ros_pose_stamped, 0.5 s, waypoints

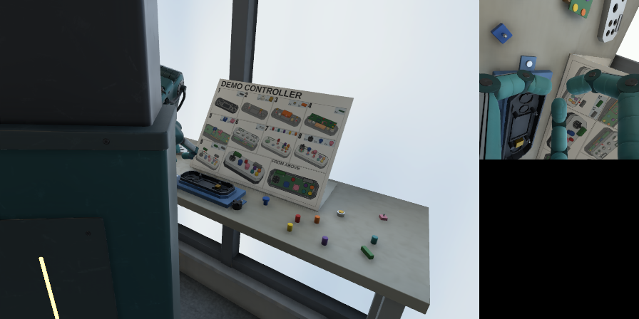R 352 -93 65, 56 -29 -77, 44 -68 58, 20, tips 0 -18 137, 16 9 137, -16 9 136. Base. Camera -400 -141 376, 91 -15 -38, -14 -99 6
pose: {position: {x: 0.3522, y: -0.0932, z: 0.0653}, orientation: {x: 0.888, y: 0.312, z: 0.231, w: 0.246}}
gripper: {position: 0.0202}
thumb: {thumb_x: 0.0000, thumb_y: -0.0182, thumb_z: 0.1366}
index: {index_x: 0.0160, index_y: 0.0092, index_z: 0.1368}
middle: {middle_x: -0.0160, middle_y: 0.0093, middle_z: 0.1363}
base: {forward: 0.0000, left: 0.0000, turn_left: 0.000}

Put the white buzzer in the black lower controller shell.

pose: {position: {x: 0.3772, y: -0.0656, z: 0.0653}, orientation: {x: 0.966, y: 0.025, z: 0.227, w: 0.123}}
thumb: {thumb_x: 0.0000, thumb_y: -0.0183, thumb_z: 0.1366}
index: {index_x: 0.0163, index_y: 0.0088, index_z: 0.1368}
middle: {middle_x: -0.0158, middle_y: 0.0095, middle_z: 0.1371}
